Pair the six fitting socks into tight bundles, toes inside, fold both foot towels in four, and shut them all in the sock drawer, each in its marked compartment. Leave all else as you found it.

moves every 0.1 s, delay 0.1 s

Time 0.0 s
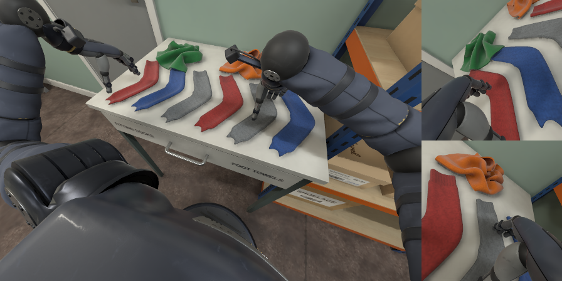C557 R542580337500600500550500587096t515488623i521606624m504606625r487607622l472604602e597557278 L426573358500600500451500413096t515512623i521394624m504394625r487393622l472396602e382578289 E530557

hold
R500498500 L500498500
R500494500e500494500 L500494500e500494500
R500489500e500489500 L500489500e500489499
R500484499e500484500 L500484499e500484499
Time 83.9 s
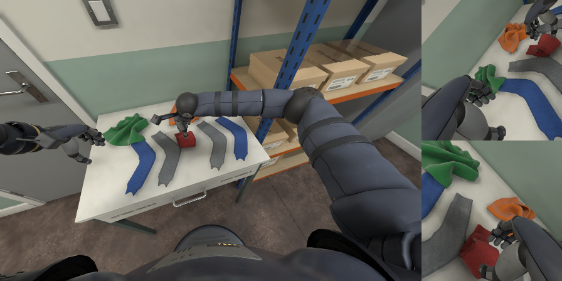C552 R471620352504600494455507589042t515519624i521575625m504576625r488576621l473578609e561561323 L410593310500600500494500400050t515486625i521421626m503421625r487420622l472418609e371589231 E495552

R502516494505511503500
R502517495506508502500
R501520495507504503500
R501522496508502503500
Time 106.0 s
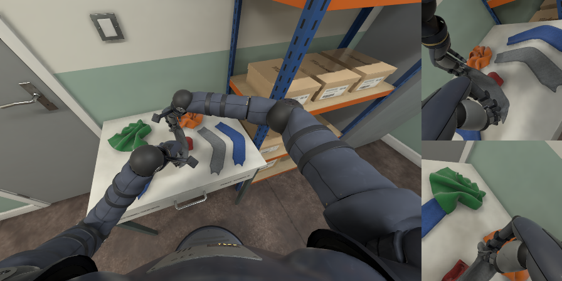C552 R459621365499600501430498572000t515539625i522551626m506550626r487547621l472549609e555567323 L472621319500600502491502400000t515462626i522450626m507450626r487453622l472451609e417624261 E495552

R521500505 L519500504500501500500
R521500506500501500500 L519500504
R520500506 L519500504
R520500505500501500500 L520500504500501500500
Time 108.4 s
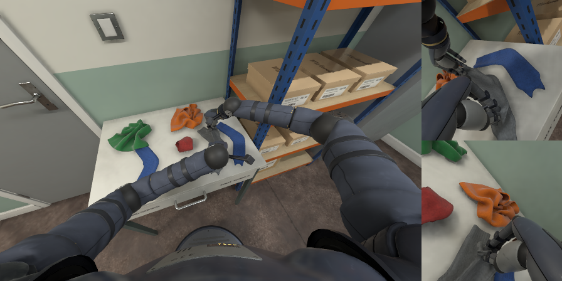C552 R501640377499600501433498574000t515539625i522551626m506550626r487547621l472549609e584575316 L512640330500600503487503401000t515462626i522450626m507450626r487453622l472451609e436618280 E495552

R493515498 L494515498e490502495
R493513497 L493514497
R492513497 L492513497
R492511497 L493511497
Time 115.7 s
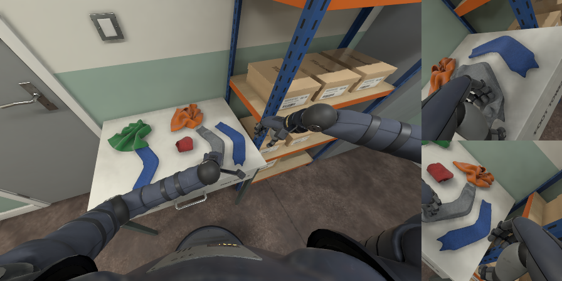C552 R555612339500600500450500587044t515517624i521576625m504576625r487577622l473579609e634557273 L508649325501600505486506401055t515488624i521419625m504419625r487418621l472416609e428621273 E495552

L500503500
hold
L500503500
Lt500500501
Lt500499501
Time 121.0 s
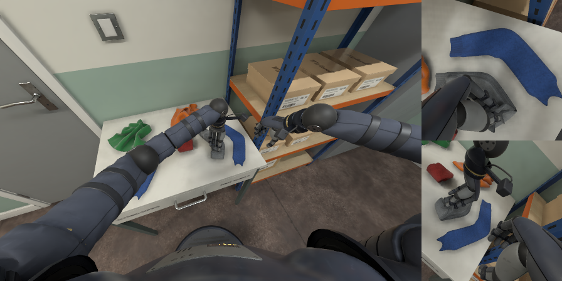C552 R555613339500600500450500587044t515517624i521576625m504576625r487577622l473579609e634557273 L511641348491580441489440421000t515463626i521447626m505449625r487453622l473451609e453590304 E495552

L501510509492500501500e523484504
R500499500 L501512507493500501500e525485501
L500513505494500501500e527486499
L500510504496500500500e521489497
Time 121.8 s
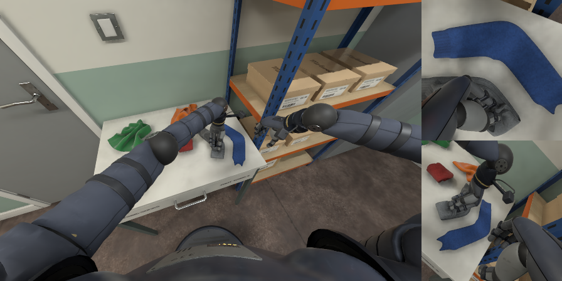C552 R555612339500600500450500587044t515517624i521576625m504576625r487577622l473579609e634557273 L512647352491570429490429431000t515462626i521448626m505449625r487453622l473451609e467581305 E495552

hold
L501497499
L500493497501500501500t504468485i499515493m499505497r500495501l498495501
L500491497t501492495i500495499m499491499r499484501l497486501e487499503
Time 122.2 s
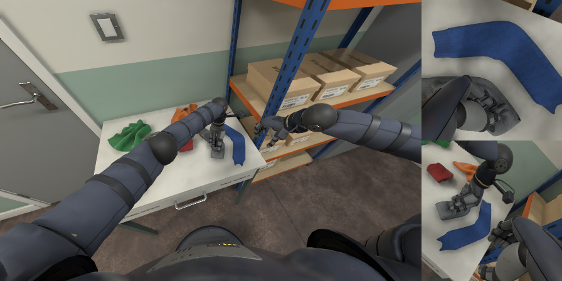C552 R555612339500600500450500587044t515517624i521576625m504576625r487577622l473579609e634557273 L512647352491570430490429430000t515462625i521447626m505449625r487453622l473451609e465582305 E495552

L500492498501500500500t500514499i500482500m499480500r500476500l499475500e489497503
L500491501502500500500t500520500i500480499m500483500r500482500l501479499e490495503
L501491504504500499500t500522501i500484499m500486500r501491499e492495505
L501491508505500499500t500510500i500493499r501494499l501495499e494494503
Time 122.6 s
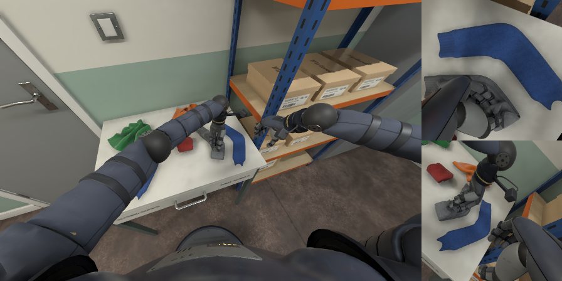C552 R555612339500600500450500587044t515517624i521576625m504576625r487577622l473579609e634557273 L512643351490573432491431428031t515476625i521429626m504430625r487430622l471426610e460580307 E495552

L501491509505500499500t500502500i500499500m500497500l501498500e495493503
L501490507506500499500r500497500e489494503
L500490503508500499500e480496504
L500490499511500499500e473495505
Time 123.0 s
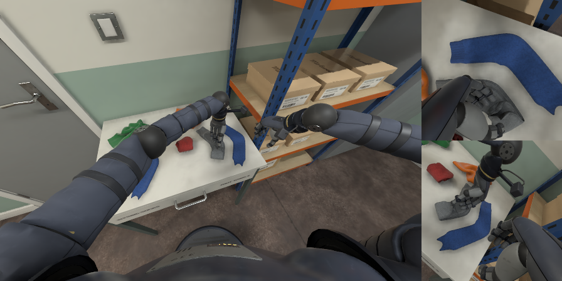C552 R555612339500600500450500587044t515517624i521576625m504576625r487577622l473579609e634557272 L512639355491579439490438422041t515481625i521426625m504425625r488425621l473423609e455578309 E495552

L499490497512500498500e470493505
L499489496512500498500
L499490494512500498500
L499490494512500498500
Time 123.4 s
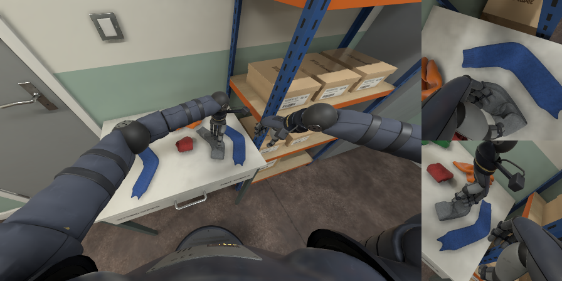C552 R555612339500600500450500587044t515517624i521576625m504576625r487577622l473579609e634557273 L512635354493589455488454412040t515481625i521426625m504425625r488425622l473423609e443576310 E495552

L499490493511500498500
L499491492510500498500
L499492491510500499500
L499492491509500499500
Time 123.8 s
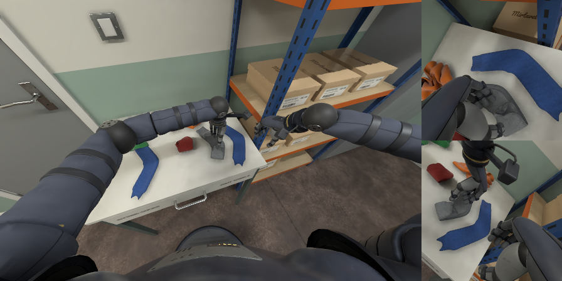C552 R555612339500600500450500587044t515517624i521576625m504576625r487577622l473579609e634557273 L512631352496595471487470405040t515481625i521426625m504425625r488425622l473423609e436575310 E495552

L498493491508500499500
hold
L499499498501500500500
hold
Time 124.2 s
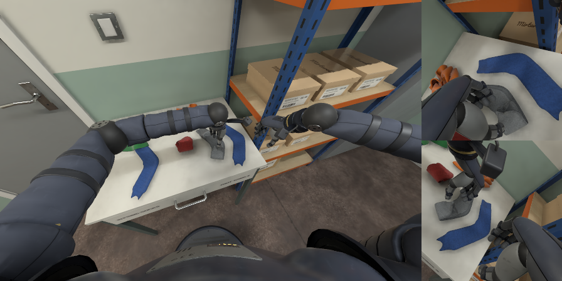C552 R555612339500600500450500587044t515517624i521576625m504576625r487577622l473579609e634557273 L511629349497598480487480403040t515481625i521426625m504425625r488425622l473423609e432575309 E495552

hold
L499506494504500499500t500501500i500499500m500499500r500499500l500499500
L497513488508500498500
L496518486510499498500e488510494
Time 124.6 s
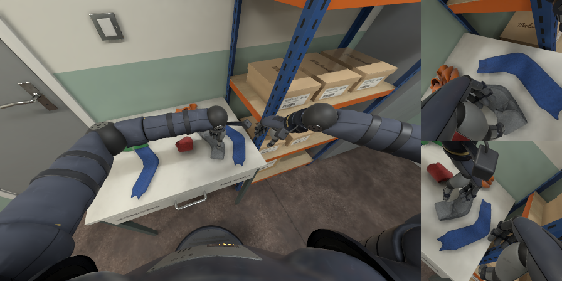C552 R555612339500600500450500587044t515517624i521576625m504576625r487577622l473579609e634557272 L511631347498599486487486402041t515481625i521425625m504425625r488424622l473423609e430577308 E495552

L496521487511499498500
L497523490511499498500
L499526492510499499500
L500525495509500499500
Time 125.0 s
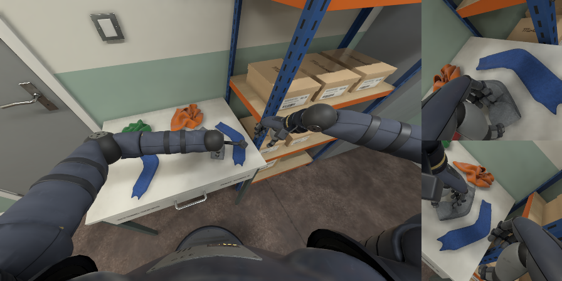C552 R555613339500600500450500587044t515517624i521576625m504576625r487577622l473579609e634557273 L510642343500600502488502401042t515481625i521425625m504424625r488424622l473422609e427584305 E495552

L500523496507501499500
L499514498e500506497
L499505499501500500500
hold
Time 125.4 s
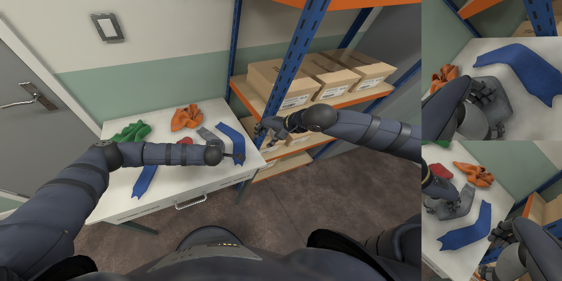C552 R555613339500600500450500587044t515517624i521576625m504576625r487577622l473579609e634557273 L510648342501600509488509401042t515481625i521425625m504424625r488424622l473422609e427588303 E495552

hold
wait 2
L500501500m500500501
L500502500
hold
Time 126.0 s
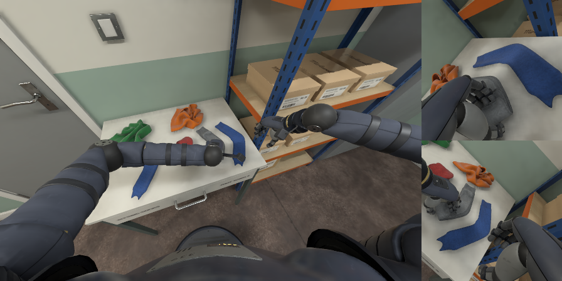C552 R555613339500600500450500587044t515517624i521576625m504576625r487577622l473579609e634557273 L510649342501600509488509401042t515482625i521425625m504425626r488424622l473422609e427588303 E495552

L500502500
hold
L500502500
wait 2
Lt500495500i500505500m500506500r500505500l500504500
hold
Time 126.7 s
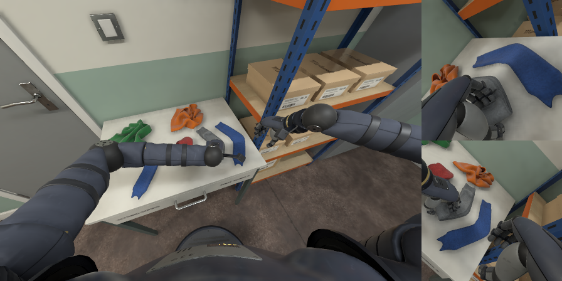C552 R555613339500600500450500587044t515517624i521576625m504576625r487577622l473579609e634557273 L510649342501600509488509401040t515480625i521426625m504426625r488425622l473423609e427588303 E495552

L499502499499500500500t500495500i500505500r500505500l500504500
L499502498498500500500t500495500i500505500m500505500r500505500l500504500
Lt500495500i500505500m500505500r500505500l500505500
L500503499t500495500i500505500m500505500r500505500l500505500
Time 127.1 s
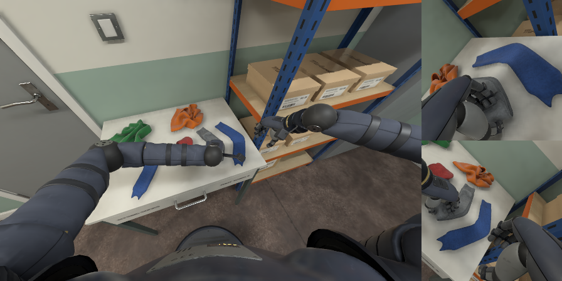C552 R555613339500600500450500587044t515517624i521576625m504576625r487577622l473579609e634557273 L510649342501600508488508401026t515474625i521433625m504433625r488432622l472429609e427588303 E495552

L500503499t500495500i500505500m500505500r500505500l500505500
L499503498498500500500t500495500i500505500r500505500l500505500
L499503498t500495500i500505500m500504501r500505500l500505500
L499503498498500500500t500495500i500506500m500504501r500505500l500506500
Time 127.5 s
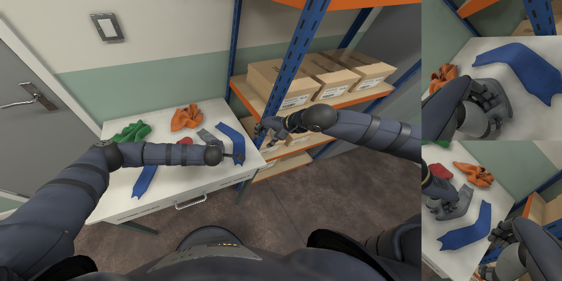C552 R555613339500600500450500587044t515517624i521576625m504576625r487577622l473579609e634557273 L510649342501600507488507401016t515469625i521438626m504438625r488439622l472436609e427588303 E495552

Lt500494500i500506500m500504501r500505500l500506500
L499504498t500494499i500507499m500505500r500505500l500506500
L499504498498500501500t500493499i500507499m500505500r500506500l500506500
L499504497t500493499i500507499m500505500r500506500l500506500
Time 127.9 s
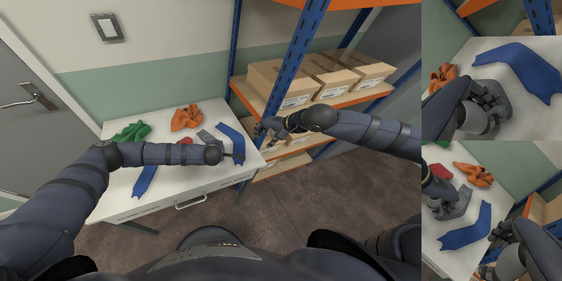C552 R555613339500600500450500587044t515517624i521576625m504576625r487577622l473579609e634557273 L510649341501600506488506401007t515465625i521443626m504443625r487445622l472444610e427588303 E495552

L500504498498500500500t500498499i500502499m500504500r500506500l501506500
L499504498t500495499i499504499m500501500l501503500
L499504498498500500500t501480493i499511496m500504498r500503499l500502500
Lt503467486i498518493m501507497
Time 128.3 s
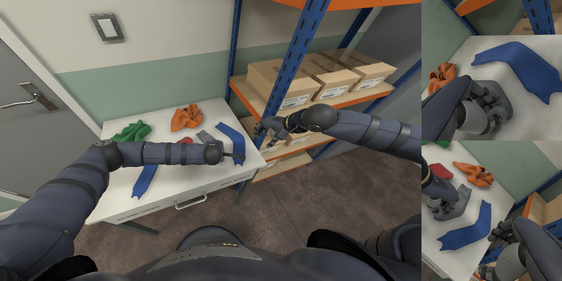C552 R555613339500600500450500587044t515517624i521576625m504576625r487577622l473579609e634557273 L510649341501600504488504401004t515464625i521444626m504445625r487450622l472449610e427588303 E495552

Lt505461480i498522490m501509496
hold
L499503499
hold
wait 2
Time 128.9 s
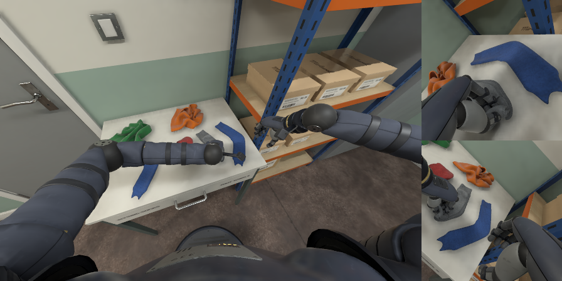C552 R555613339500600500450500587044t515517624i521576625m504576625r487577622l473579609e634557273 L510648341501600504488504401002t516462625i522444626m504445625r487451621l472449610e427588303 E495552

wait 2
L499500500497497501500
L499496501494495501500
L500493502492494500500
L500491503492494500500
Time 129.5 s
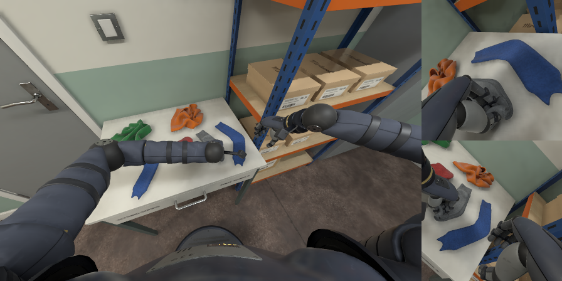C552 R555613339500600500450500587044t515517624i521576625m504576625r487577622l473579609e634557273 L509647341500600498493498400002t515461624i522444626m504445625r487451621l472449610e428587304 E495552

L499491504492494500500
L498491505492494501500
L498491506492493501500
L498492507491493501500m500510495
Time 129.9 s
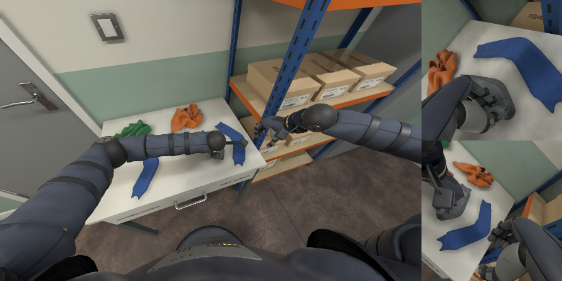C552 R555613339500600500450500587044t515517624i521576625m504576625r487577622l473579609e634557273 L509644342500599486502486401001t515461624i523444626m504445625r487451621l472449610e431585305 E495552

L498492508491492500500
L497492509491492499500
L496493511491492498500
L495494513491491498500
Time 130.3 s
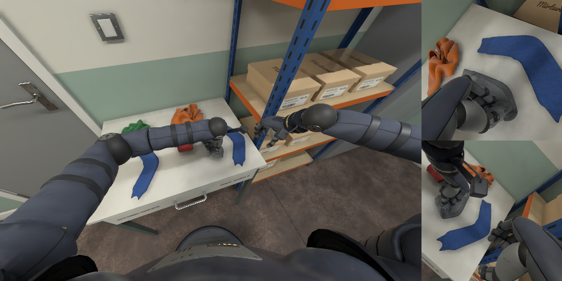C552 R555613339500600500450500587044t515517624i521576625m504576625r487577622l473579609e634557273 L508640345504596473514472405001t514460624i523444626m503445625r487451621l472449610e433584306 E495552

L495496513491491499500
L495497513491491499500
L495499513491491498500
L494502513492491497500
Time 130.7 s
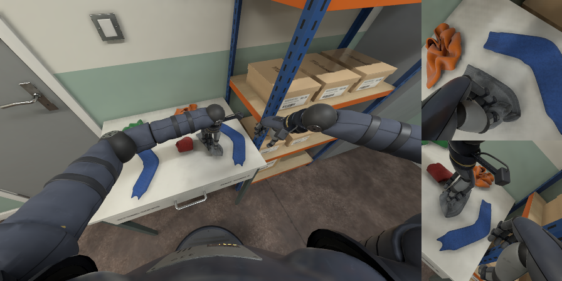C552 R555613339500600500450500587044t515517624i521576625m504576625r487577622l473579609e634557273 L506638351511591460526459412000t514460624i523444626m503445625r487451621l472449610e437583307 E495552

L494504512492491497500
L495504511492492497500
L496505510492492497500
L496506509493491497500
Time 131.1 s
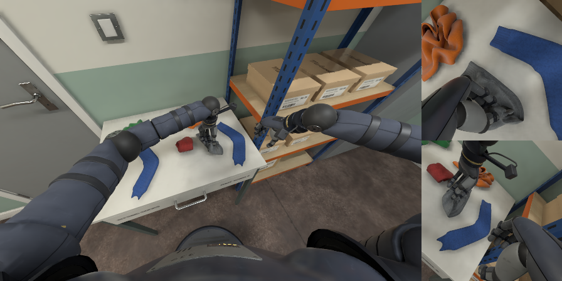C552 R555613339500600500450500587044t515517624i521576625m504576625r487577622l473579609e634557273 L504640356522584450535446424000t513460624i523444626m503445625r487451621l472449610e441583307 E495552

L496506507494491497500
L496507506495491497500
L497509505495492497500
L497510504496492497500
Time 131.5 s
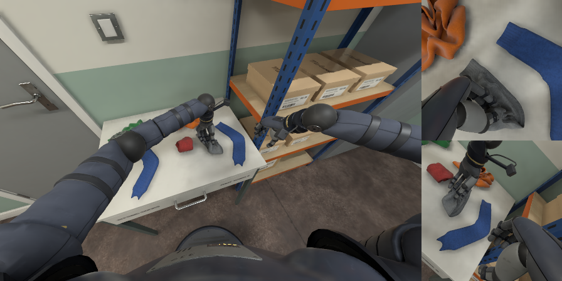C552 R555613339500600500450500587044t515517624i521576625m504576625r487577622l473579609e634557273 L503642358532579447541439433000t513460624i523445626m503445625r487451621l472449610e443584307 E495552

L498510503496492497500
L498510503496493498500
L499506501498496499500
hold
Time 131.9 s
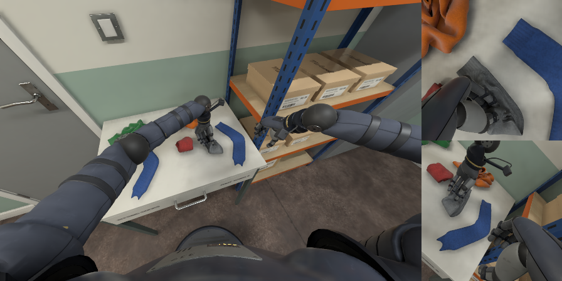C552 R555613339500600500450500587044t515517624i521576625m504576625r487577622l473579609e634557273 L502647360540574446546433441000t513460624i523445626m503445625r487451621l472449610e445585307 E495552

hold
L501497499t507466482
L502493498t505477489i497512494m501503497r500494501l499494501e496496502
L502491498501501500500t503502498i498494499m501490500r500486501l499486501e495495503
